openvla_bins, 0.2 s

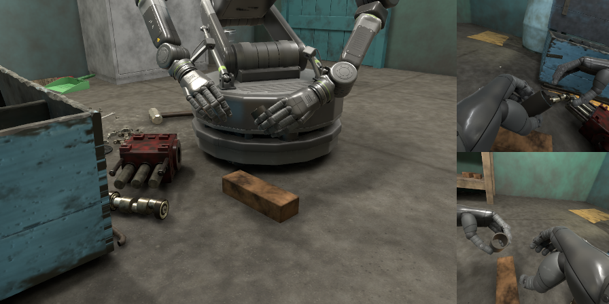R -10 -97 958, 58 80 16, 13 10 -99, 54, tips 15 12 124, 21 81 125, 4 82 126, -12 82 122, -27 84 109. L 89 -79 953, -77 48 43, 37 -22 90, 31, tips 16 -28 124, 20 -74 125, 4 -74 125, -12 -68 122, -28 -70 109. Camera 514, -2 -92 -38

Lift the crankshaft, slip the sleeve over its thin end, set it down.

122 136 123 146 150 130 144 128 128 128 128 128 128 128 128 128 128 128 128 128 128 128 130 120 110 99 139 130 43 128 128 128 128 128 128 128 128 128 128 128 128 128 128 128
